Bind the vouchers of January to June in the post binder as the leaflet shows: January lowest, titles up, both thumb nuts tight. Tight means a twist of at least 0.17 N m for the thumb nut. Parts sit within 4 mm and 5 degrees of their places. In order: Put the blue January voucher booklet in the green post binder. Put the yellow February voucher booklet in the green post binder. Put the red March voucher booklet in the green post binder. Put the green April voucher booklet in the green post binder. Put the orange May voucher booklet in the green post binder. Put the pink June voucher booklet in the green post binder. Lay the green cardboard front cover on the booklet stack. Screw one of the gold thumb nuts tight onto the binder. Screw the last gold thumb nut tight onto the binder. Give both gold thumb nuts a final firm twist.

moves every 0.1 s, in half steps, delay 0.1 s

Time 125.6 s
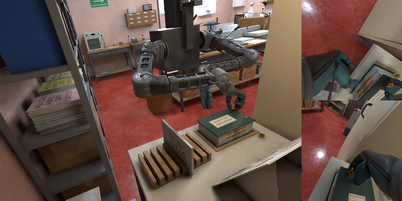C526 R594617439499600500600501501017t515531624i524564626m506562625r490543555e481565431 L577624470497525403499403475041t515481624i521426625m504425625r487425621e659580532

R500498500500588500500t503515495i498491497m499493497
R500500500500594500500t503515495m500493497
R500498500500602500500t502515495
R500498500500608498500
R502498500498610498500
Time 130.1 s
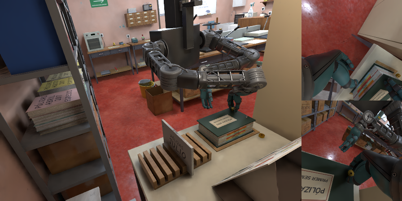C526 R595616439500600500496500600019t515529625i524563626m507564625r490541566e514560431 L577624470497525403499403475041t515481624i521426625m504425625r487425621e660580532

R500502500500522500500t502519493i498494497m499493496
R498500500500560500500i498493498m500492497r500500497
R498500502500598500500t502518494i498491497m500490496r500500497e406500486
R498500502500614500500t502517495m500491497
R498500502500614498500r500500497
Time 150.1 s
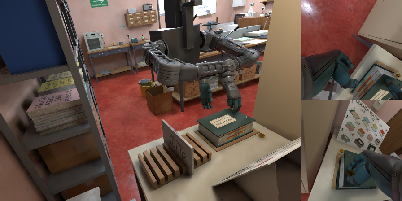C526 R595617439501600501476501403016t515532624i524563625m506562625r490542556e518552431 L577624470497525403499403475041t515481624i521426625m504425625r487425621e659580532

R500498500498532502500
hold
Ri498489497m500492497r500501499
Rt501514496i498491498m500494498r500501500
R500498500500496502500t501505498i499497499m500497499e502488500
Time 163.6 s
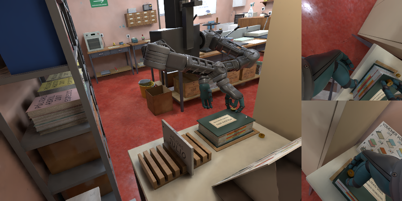C526 R594617439499600500582501443033t515522624i524571625m506571625r490540563e496533428 L577624470497525403499403475041t515481624i521426625m504425625r487425621e660580532

R500498498502412498500r500500504e462468506
R500500500502422500500e490452510
R500498498502434500500
R502498498502446500500
R502500496502454498500
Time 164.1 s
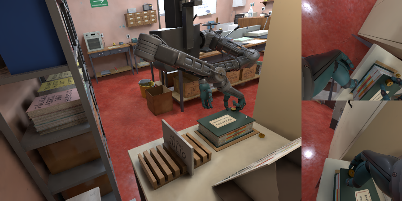C526 R594617439499600500600501496033t515523624i524571625m506570625r490540566e493523430 L577624470497525403499403475041t515481624i521426625m504425625r487425621e660580532

R502500498500456498500e488536492
R500500500500456500500e476572486
R500500500500450500500e474594486
R500500500500436500500e486606490
R500500498500426500500e508604496
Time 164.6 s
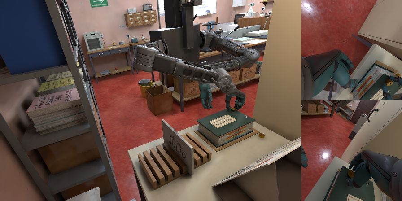C526 R594617439499600500591501540033t515523624i524571625m506570625r490540566e489541427 L577624470497525403499403475041t515481624i521426625m504425625r487425621e660580532

R500502498500420500500e528594502
R502502498500406500500
R502504498500392500500
R504504500500382500500e608516512
R502502500500386500500
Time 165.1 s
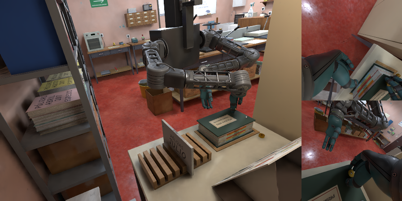C526 R595617439500600500527500596033t515523624i524571625m506570625r490540566e505556429 L577624470497525403499403475041t515481624i521426625m504425625r487425621e659579532

R502500500500426502500
R500500500498470502500
hold
hold
hold
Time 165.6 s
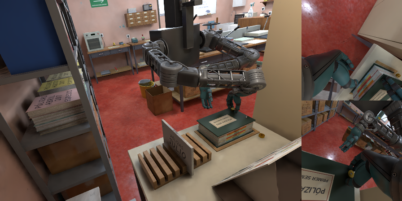C526 R594617439500600500494500600033t515523624i524571625m506570625r490540566e515556431 L577624470497525403499403475041t515481624i521426625m504425625r487425621e659579532

hold
R502502500
hold
hold
hold
R502502498500502500500t500511500i500488500m500489500
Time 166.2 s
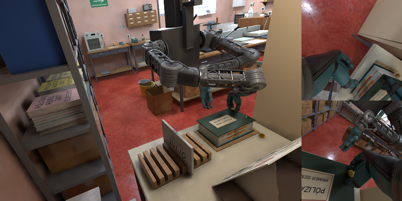C526 R595617439500600500494500600033t515523624i524571625m506570625r490540566e515556431 L577624470497525403499403475041t515481624i521426625m504425625r487425621e659579532

hold
R500504498500504500500t500511500m500490500
R498504498500508500500t501511497i498495498m500496498r500500499
R498504498500514500500t502523491i497490496m499490495r500500497e486496496
R498504498500524500500t504532485i497485493m499485491
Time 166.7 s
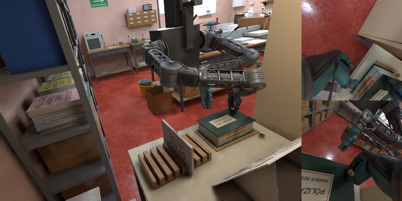C526 R595617439500600500500500600017t515531624i524563626m506563625r490540565e514556430 L577624470497525403499403475041t515481624i521426625m504425625r487425621e659579532

R498504500498556500500t504530487r500500497
R498504500498592500500t504530487i497483494m500483492r500500497e414494484
R496504502500610500500m500484493
R498504502500612498500t506530487r500500497
R498504500500600498500e420468498
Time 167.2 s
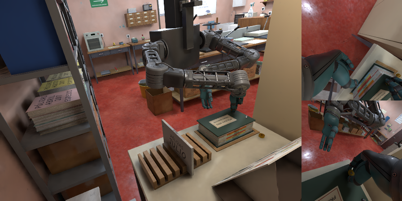C526 R595618439499600500569501573014t512533624i525561625m506562624r490540560e494554428 L577624470497525403499403475041t515481624i521426625m504425625r487425621e660580532

R498504500500586498500t509531486r500501497e444456500
R498504500500576500500
R498504500500570500500e476458500
R498504502500566500500t509531486r500501499e488452500
R496504502498564500500
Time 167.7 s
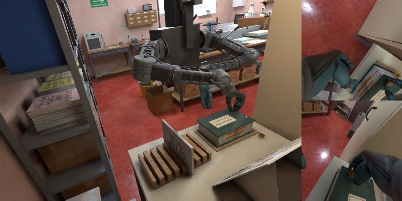C526 R594617439499600500599501513014t512533624i525561625m506562625r490541557e485542428 L577625470497525403499403475041t515481624i521426625m504425625r487425621e659579532

R496504502498564500500
R498506502500570500500t510531486r500501499
R498504502500574500500e516518498
R498504502500582500500
R500504504500596500500e556524498
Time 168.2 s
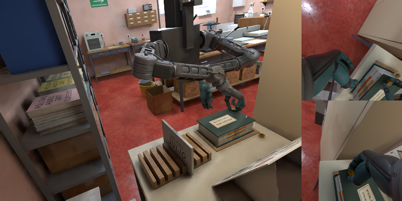C526 R594618439500600501583500445014t513533624i525562625m507562625r490543556e488544427 L577624470497525403499403475041t515481624i521426625m504425625r487425621e659580532

R500504504500610500500
R500504504498616500500e600524504
R502504504498612502500
R502504502500600502500
R500502502500590502500t511531486m499483492e580524518
